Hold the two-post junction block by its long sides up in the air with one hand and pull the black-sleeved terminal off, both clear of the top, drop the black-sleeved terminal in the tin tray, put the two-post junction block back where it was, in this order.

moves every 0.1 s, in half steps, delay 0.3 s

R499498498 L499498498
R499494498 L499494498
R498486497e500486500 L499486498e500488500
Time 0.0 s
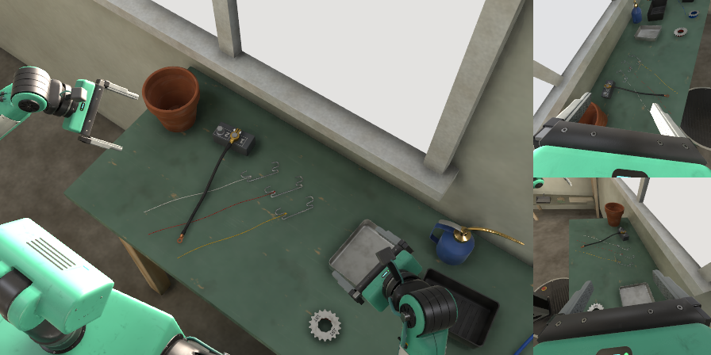C561 R535773355458558570571473565110e548813258 L412775435573568507469541414110e301796420

R496474498e500474500 L496474498e499474498
R496462498e500462500 L496462498e500464500
R498452497e504452502 L498452497e505458504
R499444498e507446503 L499446498e506454505
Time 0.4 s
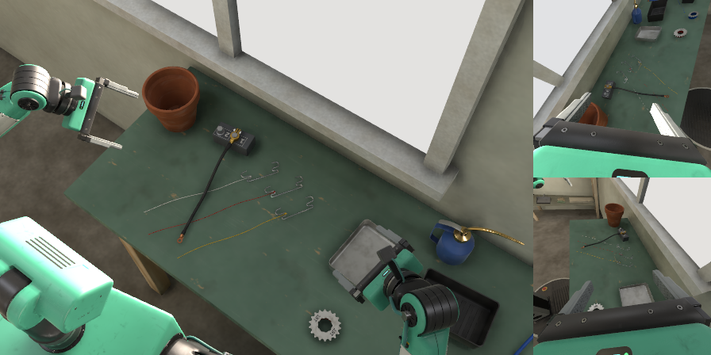C561 R535770355458558570571473565110e548810258 L413772435573568506469541414110e301793421

R499452498e504452502 L499452498e504458502
R499458498e500458500 L497458500e500460500
R497458500e500458500 L497460500e500460500
R497456500e500456500 L499458498e500460500
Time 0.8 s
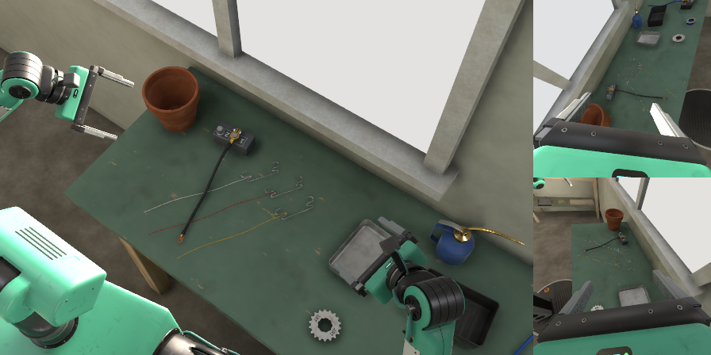C561 R535760355458558570571473565110e549800258 L413761435573568506469541414110e302783421

R498454497e502454499 L498454497e503458500
R498456497e500456500 L498454497e501458502
R499458498e500458500 L499458498e500460500
R499458498e500458500 L497458500e500460500
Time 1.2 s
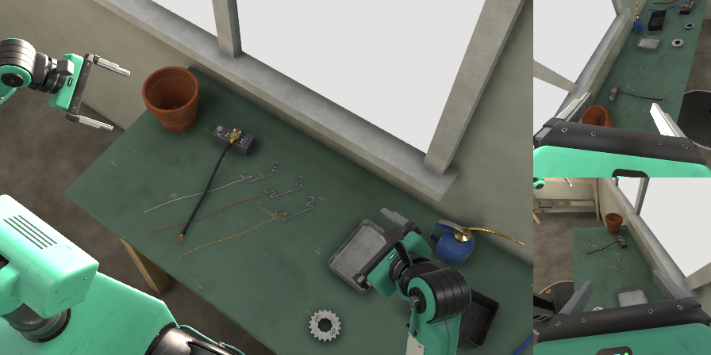C561 R535750355458558570571473565110e549791258 L412752435573568506469541414110e302774421

R499456498e503456500 L497456500e501460502
R496458498e501458502 L498458497e501462502
R496458498e500460500 L498460497e503462500
R498462497e497462500 L499462498e499462498
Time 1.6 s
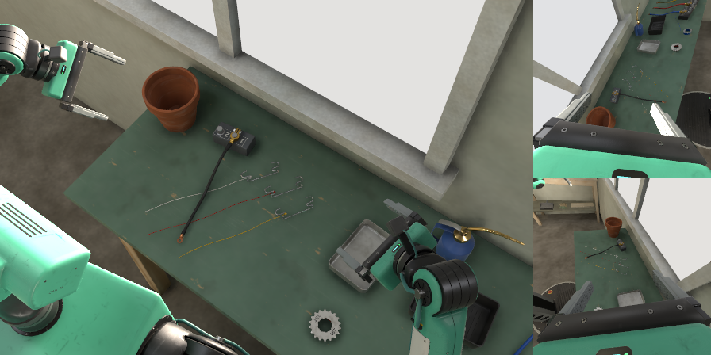C561 R535741355458558570571473565110e549781258 L412742435573568506469541414110e302764421

R499474498e494472499 L497474500e497468495
R499486498e496486501 L496486498e498484497
Re500494500
L499498498
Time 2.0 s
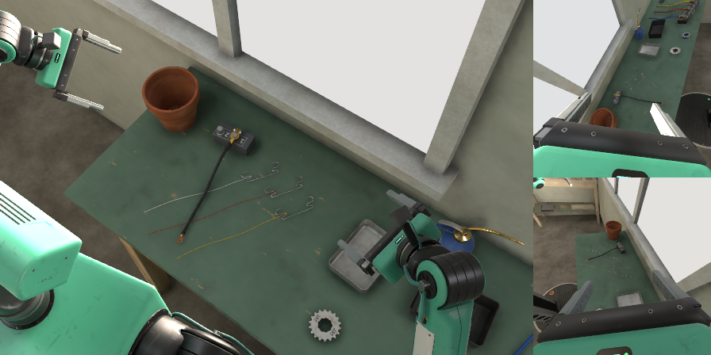C561 R535734355458558570571473565110e548774258 L413735435573568507469541414110e301756421

hold
R496498498
hold
B501495502
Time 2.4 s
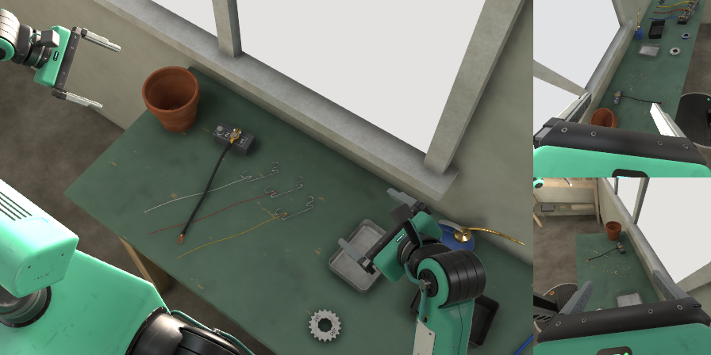C561 R535733355458558570571473565110e548773258 L412735435573568506469541414110e301756420

B502485508
B503472516
B505460522
B507450526
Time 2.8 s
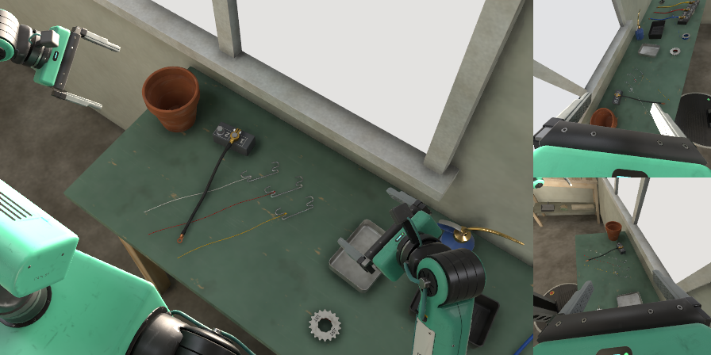C561 R536733356457558570570473566110e551774259 L412735435573568507470541414110e303756419

B508443530
B508440532
B509440533
B508443531
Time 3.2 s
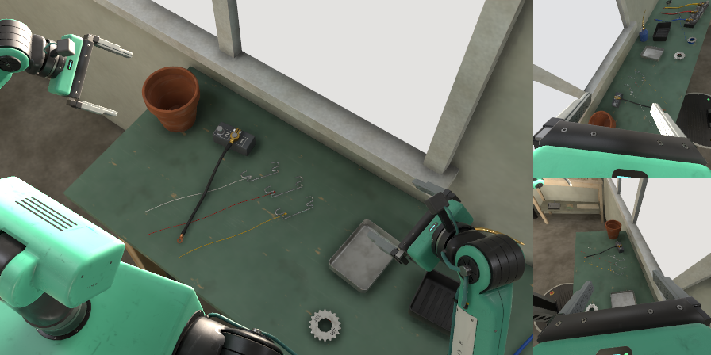C561 R553734360452558566565473571110e574774265 L423735429572568513477541412110e314756405

B507449528
B506459522
B504470516
B502483509
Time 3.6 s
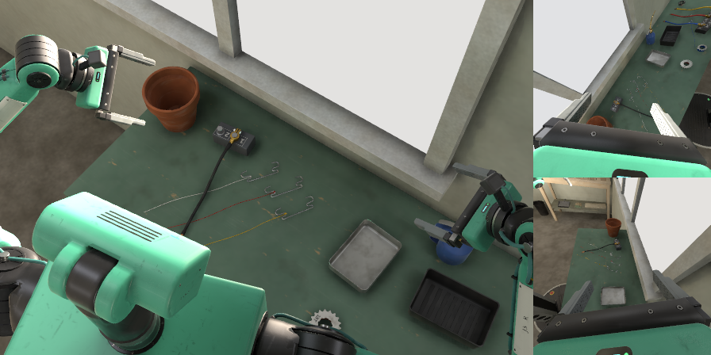C561 R571734367446557561558473577110e600773274 L436735424571568520485541410110e328756389

R490494498
hold
hold
hold
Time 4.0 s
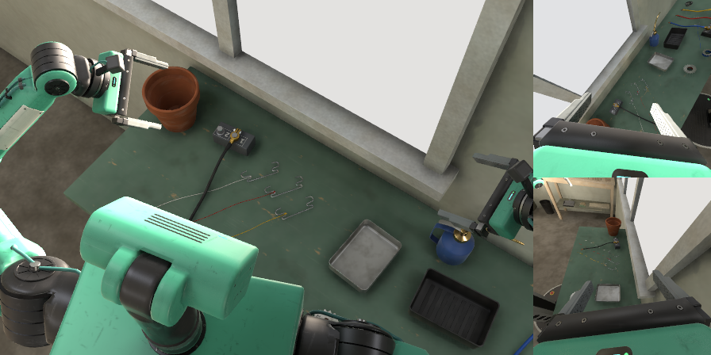C561 R577734370444557559556473579110e609773278 L440735422570568522488541410110e333756384

hold
hold
hold
hold
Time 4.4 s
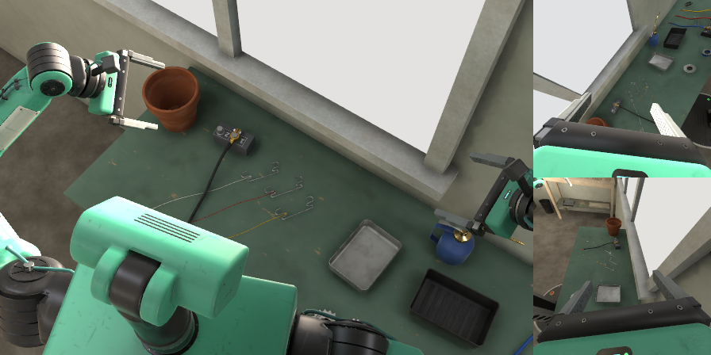C561 R576733370444558559556473579110e609773278 L439735422570568522488541410110e333756385

R480514509498500501500
R464534522498500501497
R449552533497502503500
R440562539495502504500
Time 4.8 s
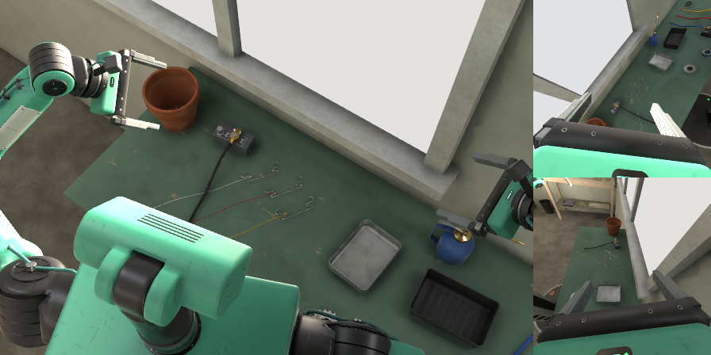C561 R575735371444558559556474579110e609774278 L439735422570568522488541410110e333756385

R434566544495502504500
R432566544497502503497
R432566544497502503500
R432568544495502504500
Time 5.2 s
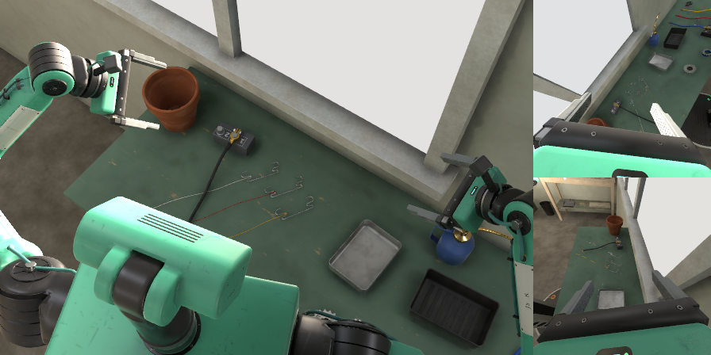C561 R562748380443558558558478579107e607777279 L439735422570568522488541410110e333756385

R434568544495502504500e482530540
R434568544495502504496e474542546
R435568545495502504500
R435566545495502504500
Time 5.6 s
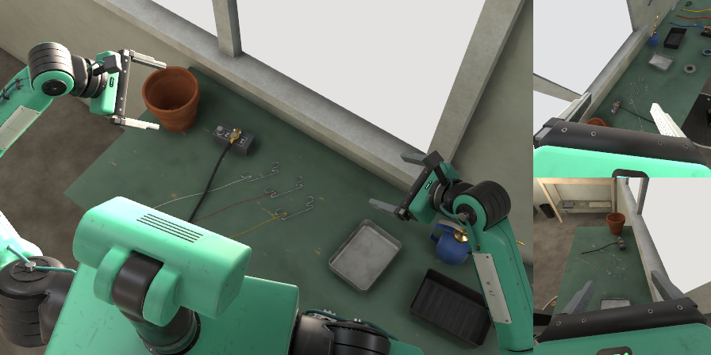C561 R548763391442559556559483579104e605781285 L439735422570568522488541410110e333756385

R435566545495502504500
R433568546497502503496
R433568546497502503500
R435568545495502504500
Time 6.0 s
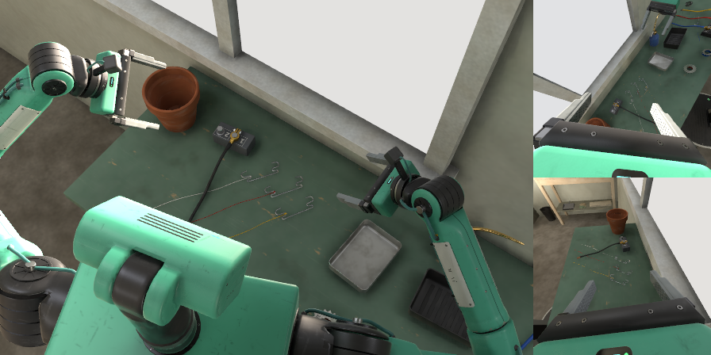C561 R533779402441560554560488579100e597791296 L439735422570568522488541410110e333756385

R435568547495502504500
R435568547495502504497e436544543
R435568547495502504500e432542540
R435568547494504502500
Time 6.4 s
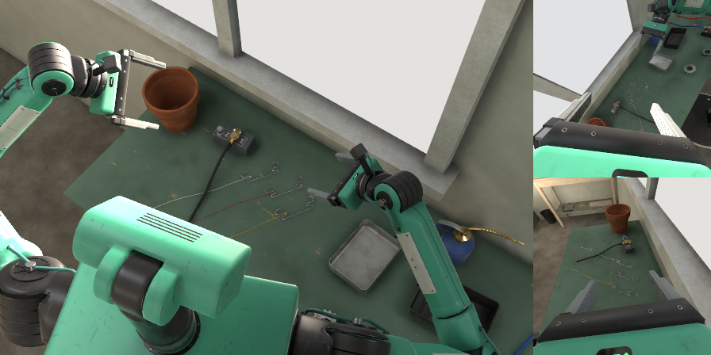C561 R519794412440560553561493579096e586801305 L439735422570568522488541410110e333756385

R437568551496504502500
R440570554497504503497
R446570558497506503500
R451568563499506503500
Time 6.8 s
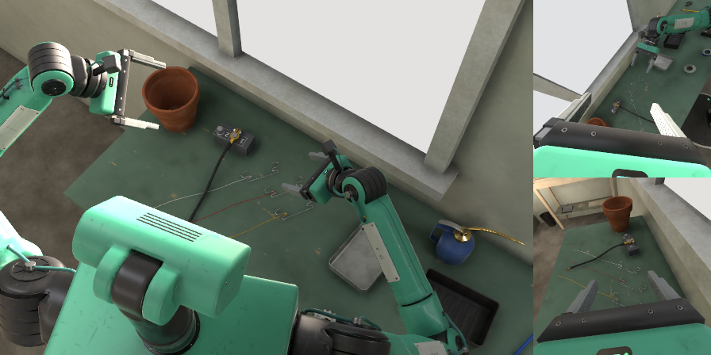C561 R504810423439560552563497578093e572809314 L439735422570568522488541410110e333756385

R457568566501508502500
R461566571500508500500
R465564571500508500500
R471560569501510502500
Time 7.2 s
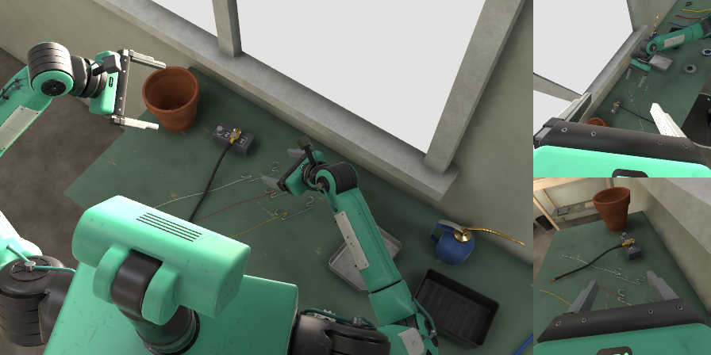C561 R493825437440559553566500575090e559813322 L439735422570568522488541410110e333756385

R479548553501508502500
R487530536502506499500
R496514517
hold
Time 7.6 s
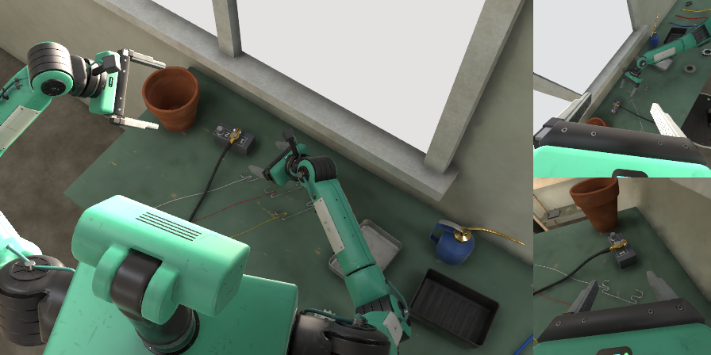C561 R485838452442559556570501572090e548812332 L439735423570568522488541410110e333756385

hold
hold
R502498499
hold
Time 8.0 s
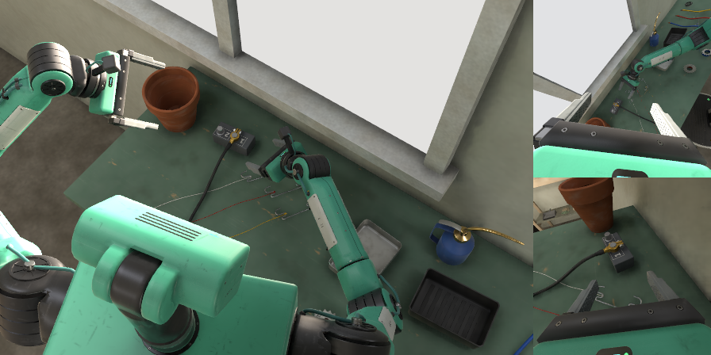C561 R484840454443559557571500571090e546812333 L439735422570568522488541410110e333756385

R502496499e492502501
R504496498
R503496497
hold
hold
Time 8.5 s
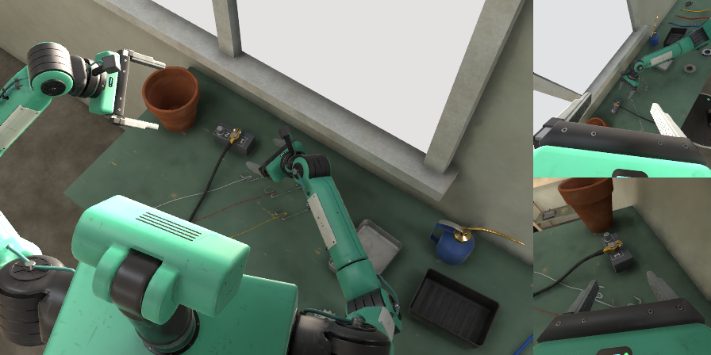C561 R485840454443559557571500570090e545813333 L439735422570568522488541410110e333756385

R496508511502494504500
R489518524504486505497
R482524538507480506500
R479528542506478508496
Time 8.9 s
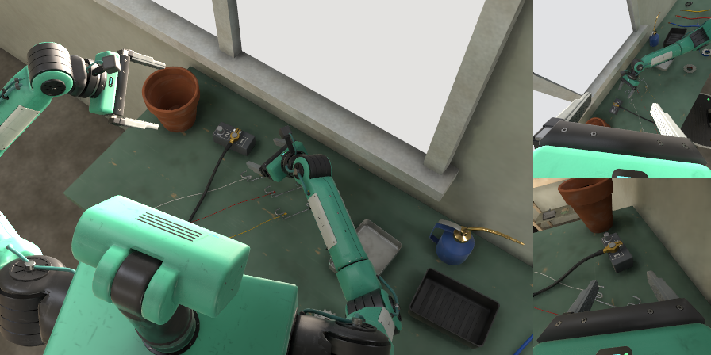C561 R484841455442558557570500572090e545812334 L439735422570568522488541410110e333756385

R476522536505480507500
R472514527504484505496
R468508518503486503500
R469504513501488502496
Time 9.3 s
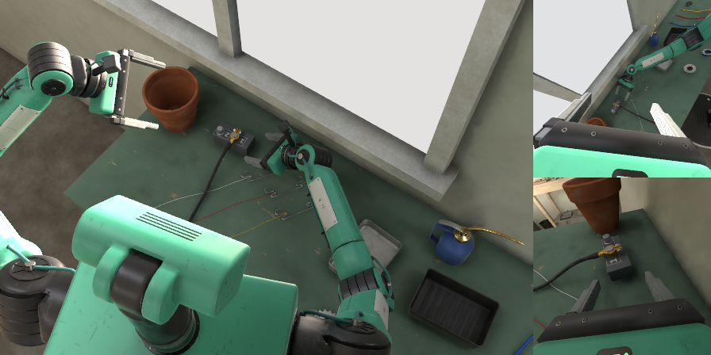C561 R479847464430552549558500582083e540806346 L439735423570568522488541410110e333756385

R471502513500488500500
R474502511500490500500
R485502504500494500500
R496498500 L503498497
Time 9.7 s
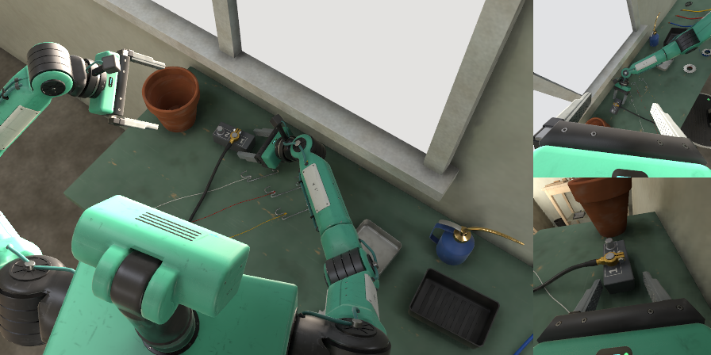C561 R472848468425550542549500587075e532801355 L439735422570568522488541410110e333756385

hold
R503496497500500500460
R501498497500500500460
R501498497500500500460
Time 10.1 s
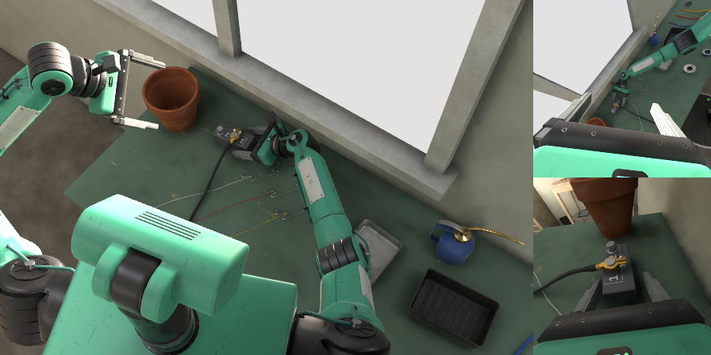C561 R470849469423550540546500589075e530799357 L439735422570568522488541410110e333756385

R501498497500500500460
R500498496502500499490
R500498496502500499490
R501498497500500500490
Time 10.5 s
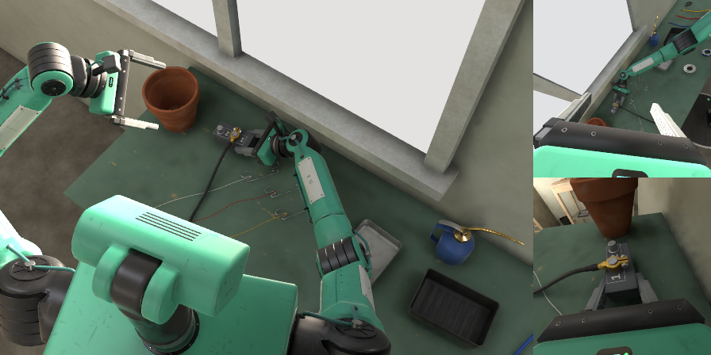C561 R470849469423550540546500589050e530799357 L439735422570568522488541410110e333756385

hold
hold
hold
hold
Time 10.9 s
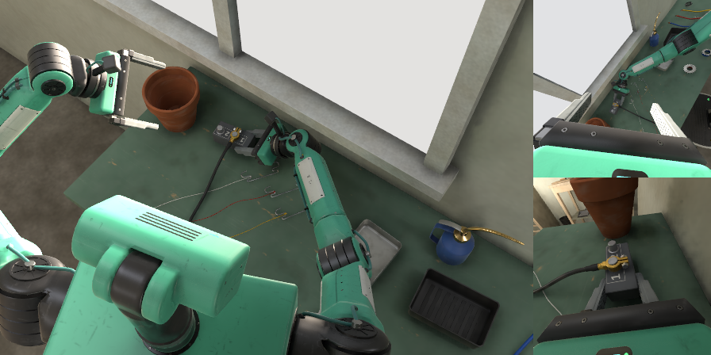C561 R470849469423550540546500589050e530799357 L439735422570568522488541410110e333756385

R492478486500502500500
R482456473500504500500e513524470
R472432460503506501500
R468416451503506503500
R471404458502506504500
R481396471500506504500 L505500496500500500494
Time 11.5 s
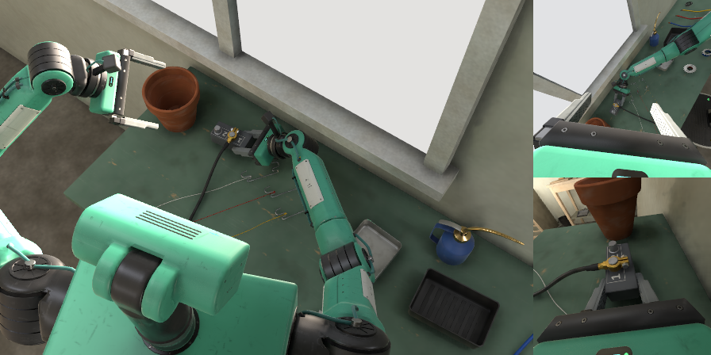C561 R467843466425552542549500587050e534804351 L439735423570568522488541410110e333756385

R495396478500506504500e514498496 L523510497497496499500
R508398477502508504500 L546520496492490497490
R533412466502514504500 L569528492489484494500
R559428455502520504500 L583534491486482493490
